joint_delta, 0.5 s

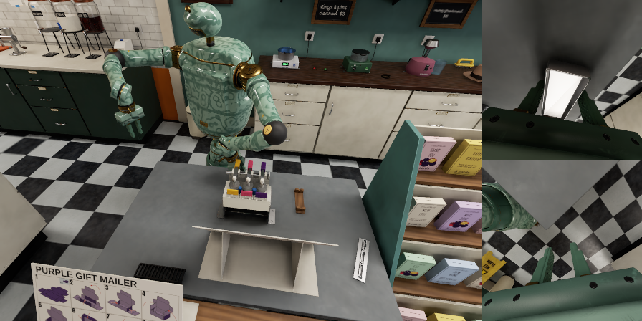R joints 102 33 -103 102 -115 96 -52, 459 -137 235, -1 0 -100, 100 1 -1, 30. L joints 73 54 -126 128 82 -96 -123, 204 309 19, -20 33 -92, -86 -50 0, 58. Torso joints 383. Base. Camera 883 816 858, -60 -46 -66, -61 79 1

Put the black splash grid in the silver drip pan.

R500500500500500500500500 L525509499530527477515518
